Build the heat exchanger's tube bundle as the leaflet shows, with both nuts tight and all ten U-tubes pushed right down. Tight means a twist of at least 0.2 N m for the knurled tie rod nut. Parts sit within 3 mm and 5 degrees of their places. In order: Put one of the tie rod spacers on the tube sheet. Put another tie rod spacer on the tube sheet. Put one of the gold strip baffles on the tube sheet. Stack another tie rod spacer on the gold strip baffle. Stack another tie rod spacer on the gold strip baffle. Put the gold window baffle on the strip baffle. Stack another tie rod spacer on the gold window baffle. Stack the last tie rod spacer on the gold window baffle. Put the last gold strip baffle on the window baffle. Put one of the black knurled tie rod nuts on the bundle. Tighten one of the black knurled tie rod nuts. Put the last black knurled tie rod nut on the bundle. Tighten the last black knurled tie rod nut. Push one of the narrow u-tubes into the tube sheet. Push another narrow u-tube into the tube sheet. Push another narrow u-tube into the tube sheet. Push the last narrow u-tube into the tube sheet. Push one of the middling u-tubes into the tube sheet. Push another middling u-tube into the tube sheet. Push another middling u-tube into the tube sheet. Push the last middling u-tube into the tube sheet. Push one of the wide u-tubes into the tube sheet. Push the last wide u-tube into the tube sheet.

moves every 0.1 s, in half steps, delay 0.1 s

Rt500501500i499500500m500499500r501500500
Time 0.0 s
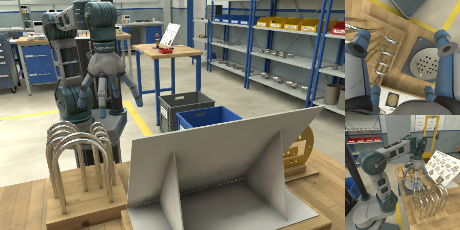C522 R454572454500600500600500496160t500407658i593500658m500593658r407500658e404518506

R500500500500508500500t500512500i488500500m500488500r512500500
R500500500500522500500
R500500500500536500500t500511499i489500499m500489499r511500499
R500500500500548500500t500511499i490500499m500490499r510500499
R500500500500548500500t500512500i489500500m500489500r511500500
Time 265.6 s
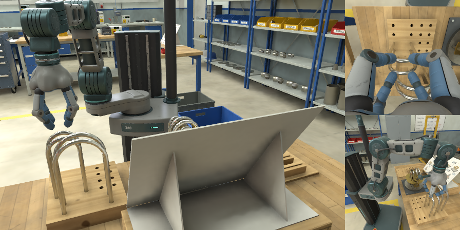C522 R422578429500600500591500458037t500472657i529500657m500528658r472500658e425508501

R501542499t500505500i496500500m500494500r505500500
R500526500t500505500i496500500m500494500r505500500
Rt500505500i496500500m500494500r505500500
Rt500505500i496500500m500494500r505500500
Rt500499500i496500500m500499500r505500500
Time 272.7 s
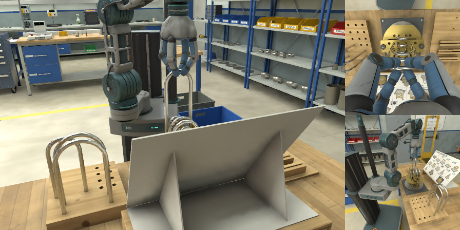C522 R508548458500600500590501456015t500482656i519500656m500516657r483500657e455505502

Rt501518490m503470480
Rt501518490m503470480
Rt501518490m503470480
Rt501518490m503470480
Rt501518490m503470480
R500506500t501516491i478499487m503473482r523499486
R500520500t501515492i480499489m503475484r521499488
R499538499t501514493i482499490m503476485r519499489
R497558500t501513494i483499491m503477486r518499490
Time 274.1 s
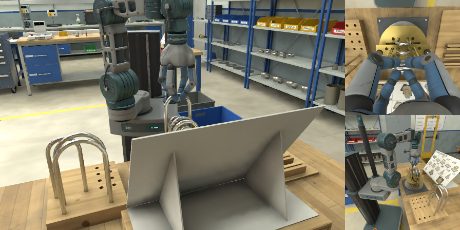C522 R507572458499600500590501456015t500482657i519500657m500516657r483500657e451505504

R499564501t501512494i485499493m503479488r515499492
R500552500t501512494m503480488r515499492
R500538500t501511494m503480488r515499492
R500526500m503480488r515499492
R500512500t501511495i485499493m503480489
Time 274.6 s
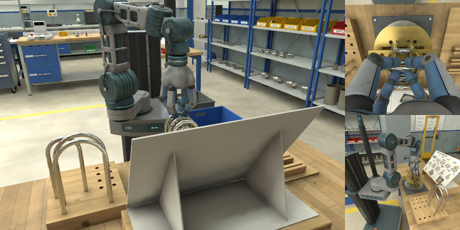C522 R507585458500600500590501456016t500482657i519500657m500516657r483500657e452505502

Rt501512495i486499493m503480488r515499493
Rt501511495i486499493m504480488r514499493
Rt501512495i486499493m504480489r514499493
Rt501510495i487499494m503483490r512499494
Rt500504499i495500498m501493497r505500498
Rt500499500i501500500m500501500r499500500
Rt500497500i503500500m500503500r497500500
Rt500497500i503500500r497500500
Rm500502500
Rt500499500
Rm500502500
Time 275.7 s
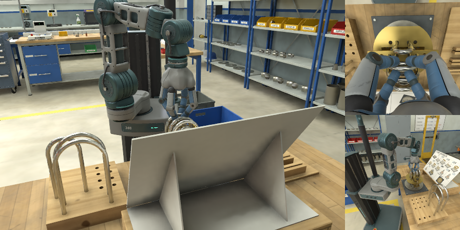C522 R507585458500600500590501456023t500478657i523500657m500519656r479500657e452505502

Rr499500500
Rr498500500
Rm500502501
hold
Ri499500500m500503501
hold
R501490499t500493500i506500500m500513501r490500500
R501466499t500492500i507500500m500515501r488500500
R489448494m500515500r488500500
R457446483i504500500m500509500r495500500e470500509
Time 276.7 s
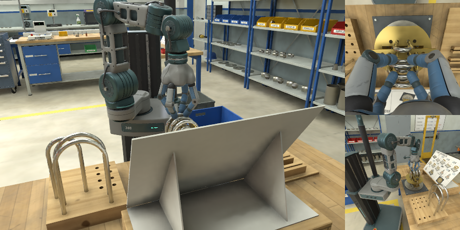C522 R507579458500600500590500457043t500470657i529500657m500532657r468500657e451505503

R423456470m500499500r501500500
R400474462
R393488457497498500500m500496500
R389494456
R386494456
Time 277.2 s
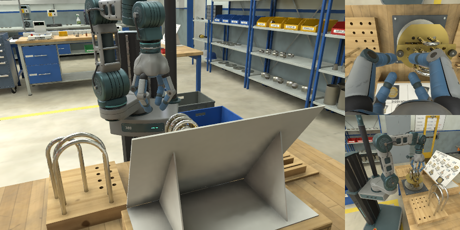C522 R481572448500600499590499457043t500470657i531500657m500531657r469500657e440505508

R387494457
R389494456
R389492456499500501500
R389496453497498500500
R390500449
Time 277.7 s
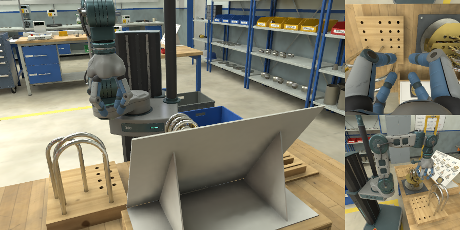C522 R454570437501600499591499458042t500470657i531500657m500531657r469500657e436505508

R395508445497500500500
R403516439496500501500
R416520441496500501500
R437518452
R460514466497500500500
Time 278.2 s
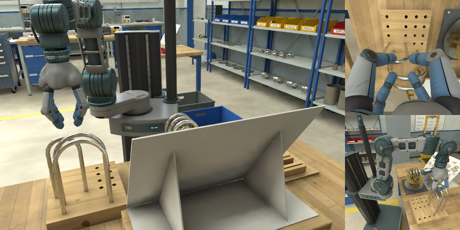C522 R429574423501600497591498458042t500470657i531500657m500531657r469500657e431507498

R484508482
R497502494
hold
hold
hold
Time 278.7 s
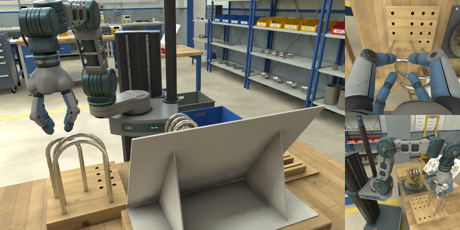C522 R425575420501600496591497458042t500470657i531500657m500531657r469500657e429508494

hold
R501528501499502501500t500505500i496500500m500496500r504500500
R500554503
R498550504t500505500i496500500m500496500
R498528504t500505500i496500500m500496500r504500500
R500512503t500505500i496500500m500496500
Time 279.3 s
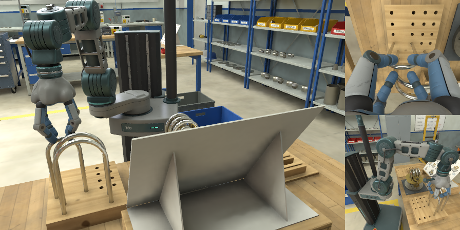C522 R425584420501600496591497458033t500475657i527500657m500527657r473500657e429508494

R500504500t500505500i496500500m500496500r504500500
Rt500505500i496500500m500496500r504500500
Rt500505500i496500500m500496500
Rt500505500i496500500m500496500r504500500
Rt500499500i496500500m500501500r499500500
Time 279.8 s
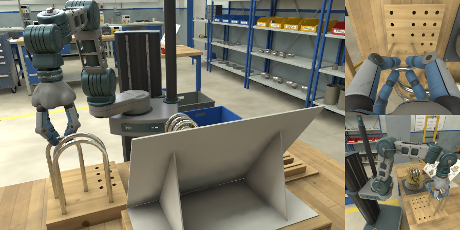C522 R425585420501600496591497458020t500482658i520500657m500522658r478500657e429508494

Ri496500500m500501500
Ri496500500
Rt500509496i491500495m500488495r511500495
Rt500517492i481500488m500477488r522500489
Rt500521489i473500482m500470482r530500483
Rr528500484
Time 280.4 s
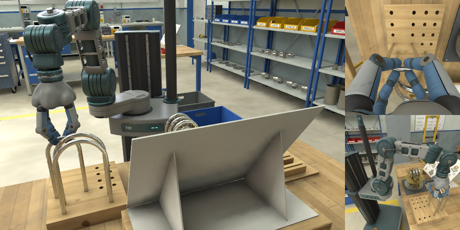C522 R425585420501600496591497458016t500485656i516500656m500520657r480500656e429508494

Rt500518490i475500484
hold
hold
hold
hold
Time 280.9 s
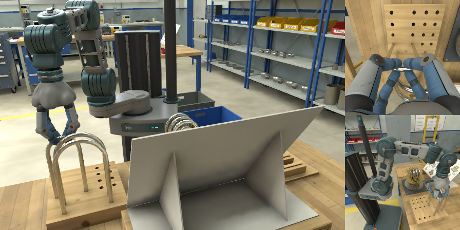C522 R425585420501600495591497458015t500485656i515500656m500520656r480500656e429508494

R500498500
hold
R501498501
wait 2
R500498500
R500494500
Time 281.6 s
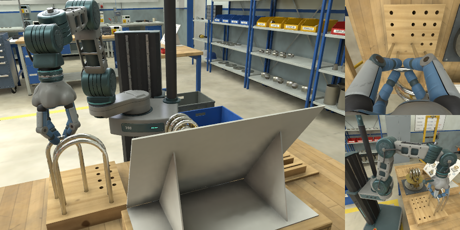C522 R425585420501600495591497458015t500485656i515500656m500520656r480500656e429508494

R500488500
R500486500
hold
R499496501
hold
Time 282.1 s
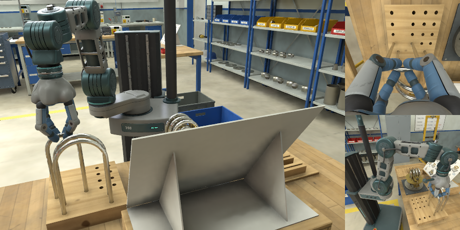C522 R425582420501600495591497458015t500485656i515500656m500520656r480500656e429508495

Ri476501485m501472483r527501484
R500494500
R500470500501500499500
R504442504
R515424522506500500500
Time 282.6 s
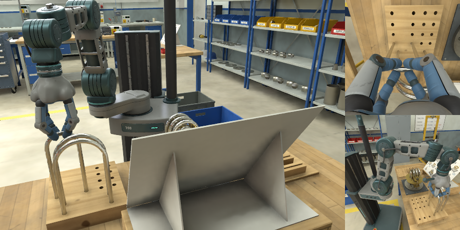C522 R425578420501600496590497457015t500485656i515500656m500520656r480500656e430508495

R528420545510498502500
R546430574e507488558
R564444596e503488586
R573456606i476501485m501472483r527501484e505492594
R585466601i476501485m501472483r527501484
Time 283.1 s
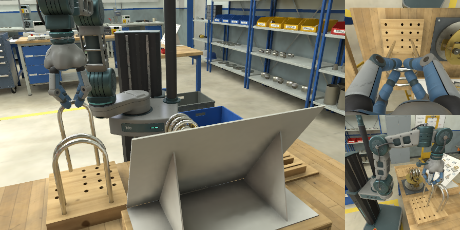C522 R436560438500600499591499458015t500485656i515500656m500520656r480500656e432505512

R600474588i476501485m501472483r527501484
R610482578i476501485m501472483r527501484
R617488569i477501486m501472483r527501484
R622492562i477501486m502472483r527501484
R623494560i477501486m502472483r527501484
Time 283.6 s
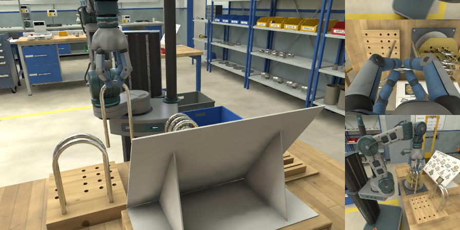C522 R461555457500600499591500458015t500485656i515500656m500520656r480500656e432507522

R624496558i477501486m502472483r527501484
R623496548i477501486m502472483r527501484
R617498536i477501486m502472483r527501484
R599500525i477501486m502472483r527501484
R576500517i477501486m502472483r527501484
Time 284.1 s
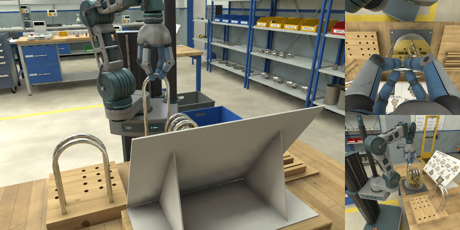C522 R495554471500600500591500458015t500485656i515500656m500520656r480500656e440507512

R541500509i477501486m502472483r527501484
R514500503i477501486m502472483r527501484
Ri477501486m502472483r527501484
Ri477501486m502472483r527501484
Ri477501486m502472483r527501484
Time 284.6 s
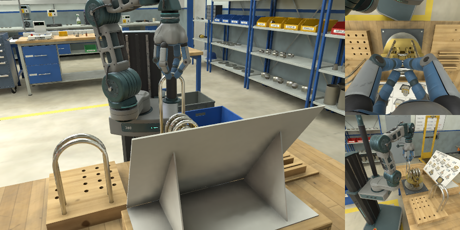C522 R502554473500600500591500458015t500485656i515500656m500520656r480500656e443507510

R502500490i477501486m502472483r528501484
R504502472i477501486m502472483r528501484
R507504461i477502486m502472483r528501484
R510506461i477502486m502472483r528502483
R508506471t501518490i477502486m502472483r528502483
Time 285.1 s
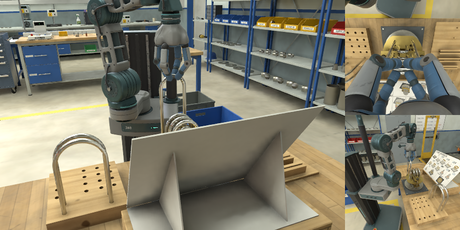C522 R503555467500600500591500458015t500485656i515500656m500520656r480500656e447506508

R505502485t501518490i477502486m502472483r528502483
Rt501518490i477502486m502472483r528502483
Rt501518490i477502486m502472483r528502483
Rt501518490i477502487m503472483r528502483
Rt501518490i477502487m503472483r528502483
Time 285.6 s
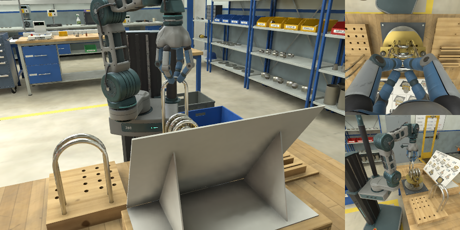C522 R504555464500600500591500458015t500485656i515500656m500520656r480500656e448506507

R499504496499502501500t501518490i477502487m503472483r528502483
R500508492499504501500t501518490i477502486m503472483r528502483
R499508493t501518490i477502486m503472483r528502483
R500506497t501518490i477502486m503472483r528502483
R500504500t501518490i477502486m503472483r528502483
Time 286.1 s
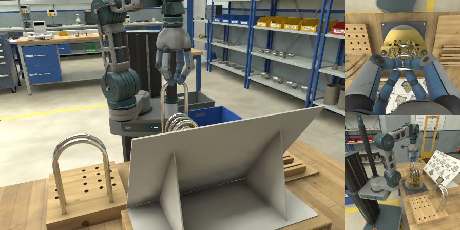C522 R504557463500600500590500457015t500485656i515500656m500520656r480500656e448505507

R500504500t501518490i477502486m503472483r528502483
R500504500t501518490i477502486m503472483r528502483
R500506500t501518490i477502486m503472483r528502483
R500506500t501518490i477502486m503472483r528502483
R500508500t501518490i477502486m503472483r528502483
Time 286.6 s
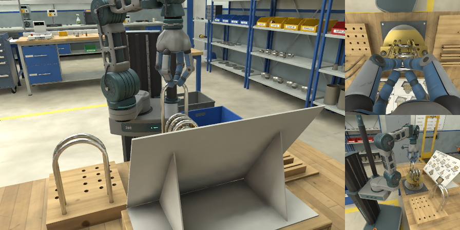C522 R504558463500600499590500457015t500485656i515500656m500520656r480500656e448505507

R500510500t501518490i477502486m503471483r528502483
Rt501518490i477502486m503471483r528502483
R497508500t501518490i477502486m503471482r528502483
Rt501518490i477502486m503472482r527502483
Rt501518490i477502486m503471482r527502483
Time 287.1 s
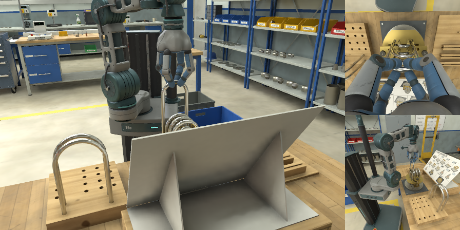C522 R505558463500600499590499457015t500485656i515500656m500520656r480500656e448505507

R499502499t501518490i477502486m503471482r527502483
R499492499t501518490i477502486m503472483r527502484
R499486499t501518490i477502486m503472483r527502484
Rt501518490i477502486m503471482r527502483
Rt501518490i477502486m503471482r527502483
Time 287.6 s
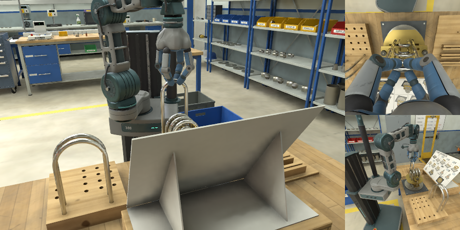C522 R504556463500600499590500457015t500485656i515500656m500519656r480500656e449505507

Rt501518490i477502486m503471482r527502483
Rt501518490i477502486m503471482r527502483
Rt501518490i477502486m503471482r527502483
R503502503t501518490i477502486m503471482r527502483
R504504504501500499500t501518490i477502486m503471482r527502483
R503504503t501518490i477502486m503471482r527502483
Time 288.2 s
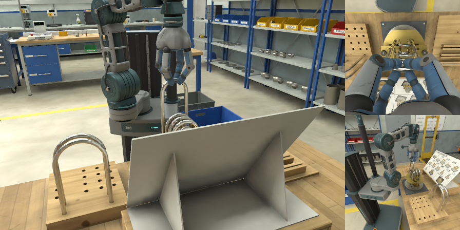C522 R505557463500600500590500457015t500485656i515500656m500519656r480500656e449505507

R501504501t501518490i477502486m503471482r527502483
R500506500t501518490i477502486m503471482r527502483
R500506500t501518490i477502486m503471482r527502483
R499506501t501518490i477502486m503471482r527502483
R499506501t501518490i477502486m503471482r527502483
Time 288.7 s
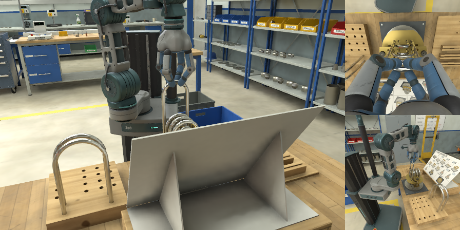C522 R505558463500600500590500457015t500485656i515500656m500519656r480500656e448505507

R500504500t501518490i477502486m503471482r527502483
Rt501518490i477502486m504471482r527502483
Rt501517490i477502486m504471482r527502483
Rt501517490i477502486m504471482r527502483
Rt501518490i477502486m504471482r527502483
Rt501518490i477502486m504471482r527502483
R499508501t501515492i482502490m504475486r524502486
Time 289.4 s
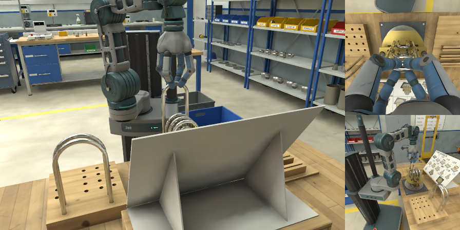C522 R505559463500600500590500457015t500485656i515500656m500519656r480500656e448505507

R498524504t501514492i484502491m504477487r522502487
R500546508t501513493i486502492m504478488r521502489
R502564514t501512494i487502493m504479489r519502490
R504568516t501512494i487502493m504480489r519502490
R504566513t501511494i487502493m504481490r518502491
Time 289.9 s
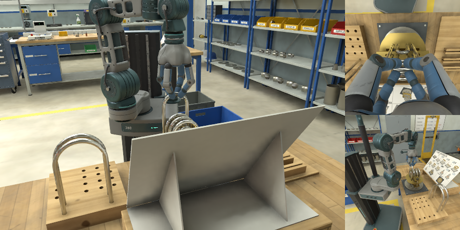C522 R505570465500600500590500457016t500485657i516500656m500520657r480500656e447506507

R501556507t501511494i486502493m504481490r517502491
R498546504t501511494i486502492m504481489r517502491
R499534501t501511495i486502493m504481490r517502492
R499526499t501511495i486502493m504481490r516502492
R497516497t501511495i486502493m504481490r516502492
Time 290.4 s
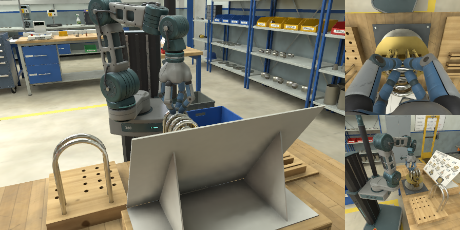C522 R505584467500600500590500457016t500485657i516500657m500520657r480500656e447506507

Rt501511495i486502493m504481490r516502492
Rt501511494i486502492m504481490r516502491
R500500500t501511495i486502493m504482491r516502492
Rt501511494i486502493m504482490r516502492
Rt501511494i487502493m504482490r516502492
Rt501511494i486502492m504481490r516502492
Rt501511494i486502492m504481490r516502492
R500502500t501511495i487502493m505482491r516502492
Rt501511495i487502494m505482491r516502493
Rt501510495i488502494m505482491r516502493
Rt501511494i487502493m505482490r516502492
Rt501511494i486502492m505481490r516502492
Rt501507496i490502495m503486493r511502495
Rt500502499i497501499m501496498r503500499
Rt500499500i501500500m500501500r499500500
Rt500497500i504500500m500503500r497500500
Rt500496500i504500500m500503500r496500500
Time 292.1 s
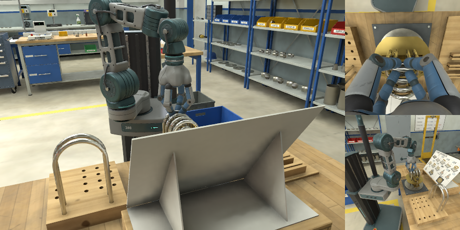C522 R505585466500600500590500457019t500484657i517500657m500521657r479500657e447506507

hold
Rm500502500
hold
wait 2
R500472500t500491500i508500500m500508500r491500500
R494444497i509500500m500511500r488500500
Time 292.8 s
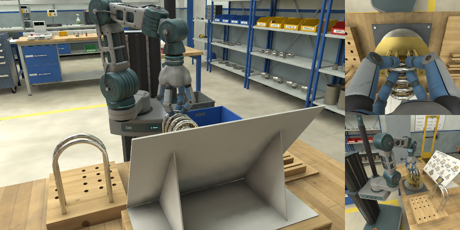C522 R505585466500600500590500457026t500479657i521500657m500525657r475500656e446506507

R468436475t500492500m500505500r494500500
R437448449r501500501
R412464431m500498501
R401476425
R398480422499498501500i501500500
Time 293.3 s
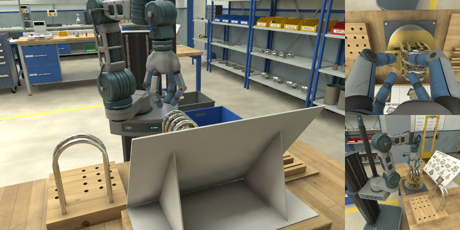C522 R491571455501600500590499457042t500470657i530500657m500531657r469500657e443505509

R399480419
R399482419
R399484419
R399488419
R400494418
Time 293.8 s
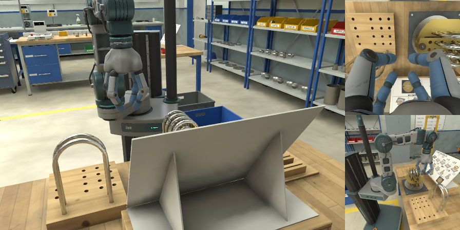C522 R467567436501600500591500458042t500469657i530500657m500530658r470500657e442505504

R403506421
R408516424
R426520437499500501500
R448518455
R476510476
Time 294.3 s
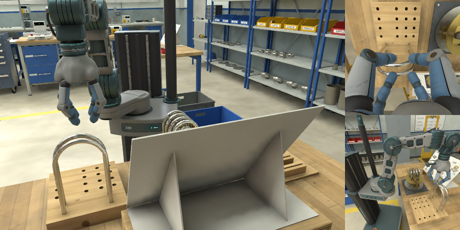C522 R442568417500600501591500458042t500469657i530500657m500530658r470500657e438508488

R492504491
hold
hold
R503518497t500504501i496500501m500494500r505500500
R503538494
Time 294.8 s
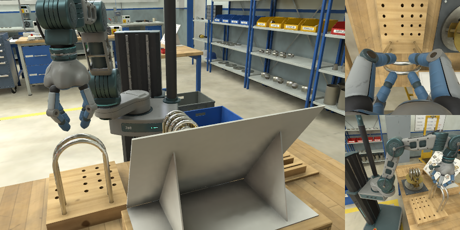C522 R439570414500600500591500458042t500469657i530500657m500530658r470500657e438509486

R503546494t500505500i495500500m500494500r505500500
R502540496t500506500i494500500m500494500r505500500
R501524499t500506500i494500500m500494500r505500500
Rt500505500i495500500m500494500r505500500
Rt500500499i494500500m500494500r505500500
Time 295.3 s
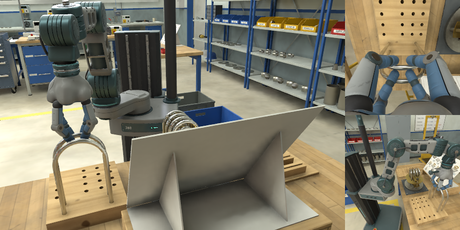C522 R439579413500600500591500458025t500478658i523500658m500522658r477500658e438510485

Rt500499500i494500500m500499500r505500500
Ri499500499m500500499r503500500
Rt500508497i488500494m500487494r511500495
Rt500516493i477500487m500476487r521500488
Rt500520489i469500481m500469481r528500481
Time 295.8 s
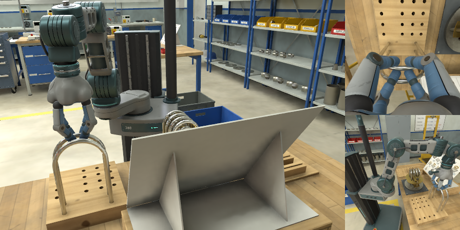C522 R439579412500600500591500458017t500481657i519500658m500517657r483500657e438510485

Rt500518490r527500482
Ri471500482
hold
R499496499
hold
R500498500
hold
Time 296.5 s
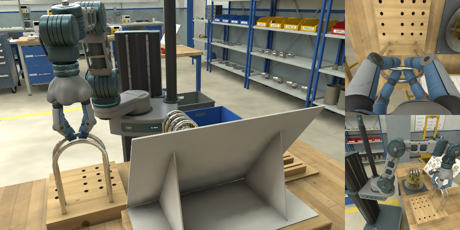C522 R439579412500600500591500458016t500482656i518500657m500516657r484500656e437510484

hold
R500492500
R500484500
hold
hold
R500498500
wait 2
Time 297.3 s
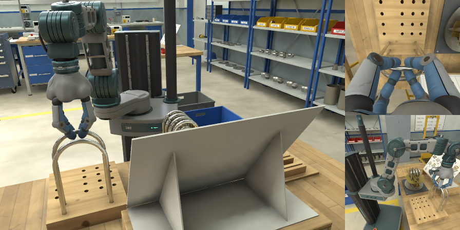C522 R439577412500600500591500458016t500482656i518500657m500516657r484500656e438510485

R500472500m500471481r525500484
R498446504
R500430530
R502430558
R505434588
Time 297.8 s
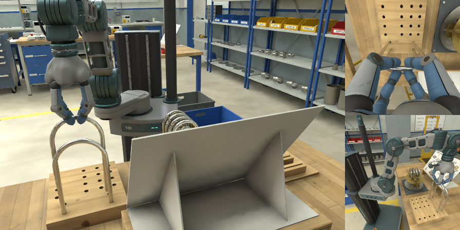C522 R439566416500600500591500458015t500482656i518500657m500516657r484500656e438509487

R504444605
R511448612e485490598
R522450610
R548454597
R576460582
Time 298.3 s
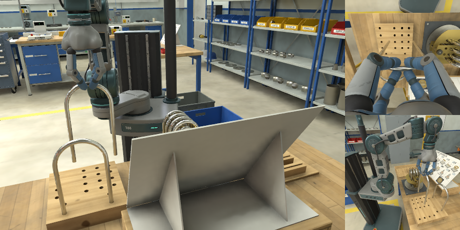C522 R445550446500600498590500457015t500482656i518500657m500516657r484500656e435505515

R596466566
R605468558
R610470554
R611470553
R610472551
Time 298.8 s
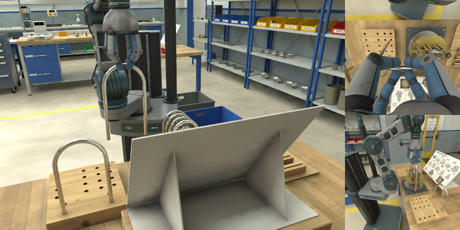C522 R469542460499600499590500457015t500482656i518500657m500516657r484500656e438507519

R608478547
R609486538
R605492528
R588496519t500516491i471501481r525501484
R566498513
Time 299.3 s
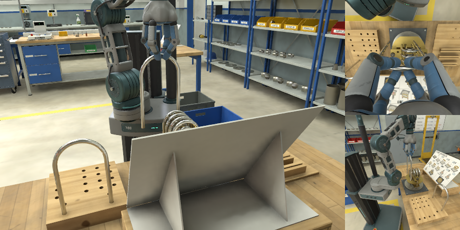C522 R498538471499600499591501458015t500482656i518500657m500516657r484500656e449507511

R535500506
Ri472501482r525501485
hold
hold
Ri471501482m500470481r525501485
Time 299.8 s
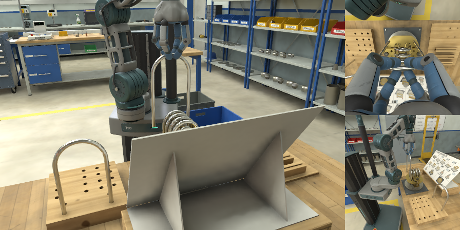C522 R503538472500600500591500458015t500482656i518500657m500516657r484500656e451506509

Ri471501482r525501485
R502498496i472501482r525501485
R514500477i472501482r525501485
R526502452i472501482r525501485
R533502429t500516492i471501482r525501485
R532502419i471501482m500470480r525501485
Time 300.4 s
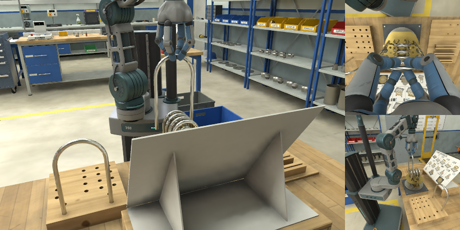C522 R507538463500600500591500458015t500482656i518500657m500516657r484500656e458505504

R527504426i471501482r525501485
R521504440i471501482r525501485
R511502465i471501482r525501485
Ri471501482r525501485
R500498500i471501482r524502485
